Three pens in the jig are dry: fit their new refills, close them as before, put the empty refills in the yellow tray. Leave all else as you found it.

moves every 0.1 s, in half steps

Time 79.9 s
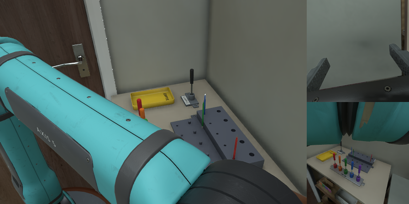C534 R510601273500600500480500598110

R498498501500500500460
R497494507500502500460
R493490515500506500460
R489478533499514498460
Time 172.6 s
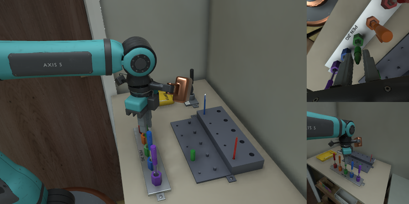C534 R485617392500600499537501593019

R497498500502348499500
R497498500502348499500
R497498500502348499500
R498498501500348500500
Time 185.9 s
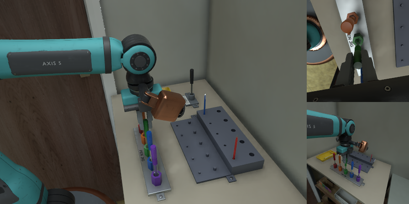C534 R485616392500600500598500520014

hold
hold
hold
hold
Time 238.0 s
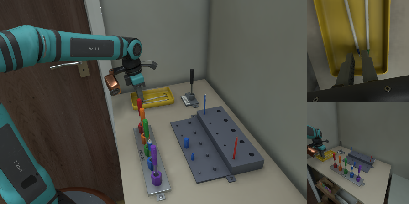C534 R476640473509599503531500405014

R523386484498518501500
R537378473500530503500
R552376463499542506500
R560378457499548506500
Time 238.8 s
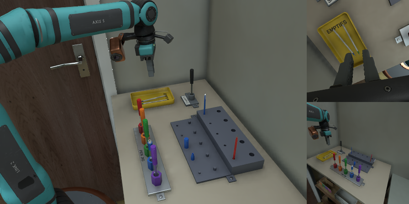C534 R490608463505600500491501400018

R565466454500554503500
R566480455500554503500
R565492454501554502500
R565498454501552502500
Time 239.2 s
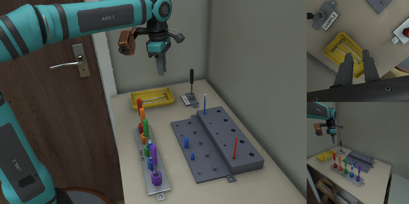C534 R502604455503600499460500408018

R565500454500552500500
R566500455500552500500
R565502456500552500500
R564502455501552502500
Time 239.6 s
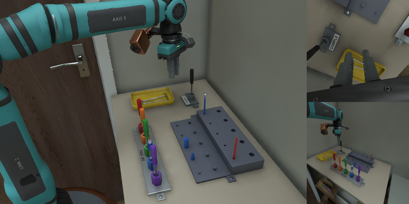C534 R512605449502600498436500423018

R564502455501552502500
R565500454501552502500
R565500454502552499500
R565500454502552499500
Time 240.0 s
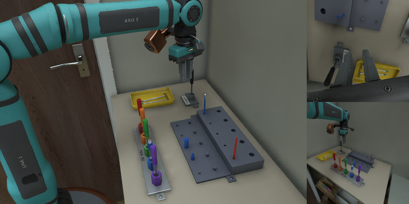C534 R523605442501600499417500444018

R565502454502552499500
R564506455503552500500
R560514457503548500500
R554524462503544500500
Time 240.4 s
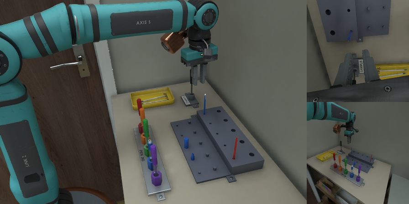C534 R532607435500600500405500469018

R539532472500532500500
R524534483500520500500
R510524490
hold
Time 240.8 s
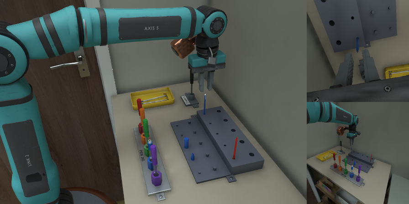C534 R537612432500600500402500480018

R499504498
hold
hold
hold
R499506498
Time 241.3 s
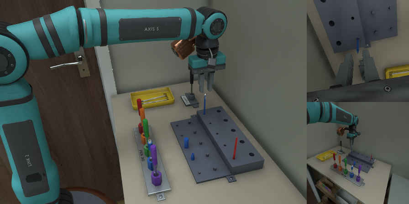C534 R537612432500600500402500480018

R497516500
R497528500
R498534501
R498534501
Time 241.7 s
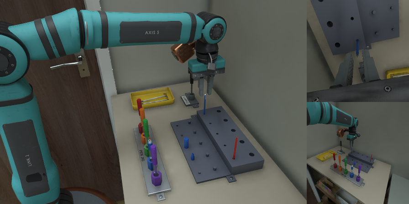C534 R537616432500600500402500480018

R499530498
hold
R498508497
hold
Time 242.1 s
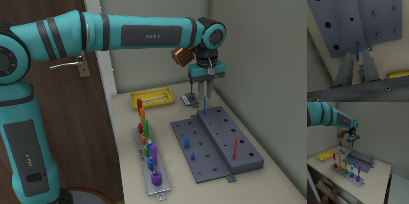C534 R537620432500600500402500480018

R499498498500502500488
hold
hold
R498498501
hold
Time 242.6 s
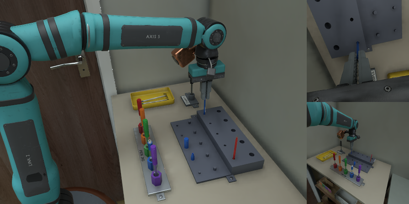C534 R537620432500600500402500481005

hold
hold
R499484498
R499466498
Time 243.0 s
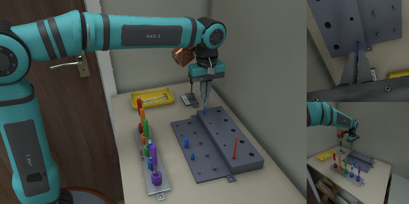C534 R537619433500600500402500481005

R499434498
R498404497
R493378493
R488364487
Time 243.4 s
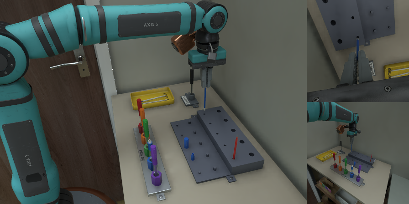C534 R537608432500600500402500481005

R473362473
R459370456
R440390433
R424412414
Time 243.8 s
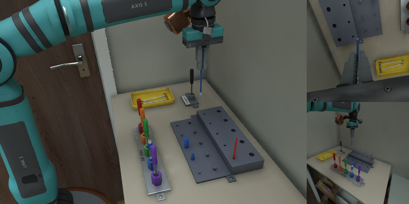C534 R530586425500600500402500480005

R413442402
R406462395
R401482392
R399490390
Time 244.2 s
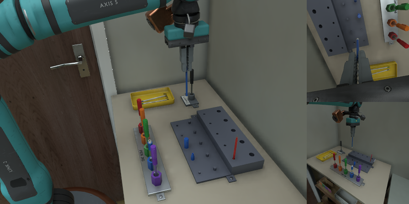C534 R516580409500600501402500481005

R398496388
R400498387
R400502387
R401510392
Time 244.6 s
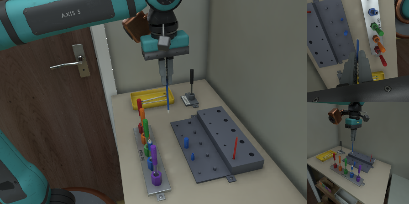C534 R501580392500600501402500480005

R408526399
R420540412
R443548437
R467546464
